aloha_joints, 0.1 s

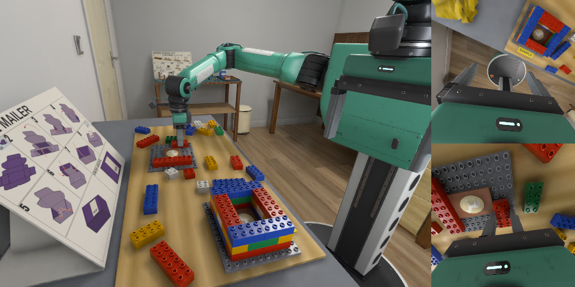R joints 111 73 -123 106 -88 76 -130, 520 -459 41, 0 -1 -100, -32 -95 1, 30. L joints 108 40 -83 118 -69 100 -99, 454 133 259, 0 0 -100, 0 -100 0, 110. Torso joints 519. Base. Camera 799 264 389, -47 -77 -42, -86 51 3
[1.880, 0.691, -1.442, 2.056, -1.205, 1.741, -1.729, 1.00, 1.937, 1.271, -2.139, 1.856, -1.540, 1.333, -2.261, 0.28, 0.519, 0.000, 0.000, 0.000]

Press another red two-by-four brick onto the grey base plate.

[1.879, 0.690, -1.443, 2.054, -1.206, 1.741, -1.731, 1.00, 1.928, 1.268, -2.140, 1.853, -1.543, 1.323, -2.260, 0.19, 0.519, 0.000, 0.000, 0.000]
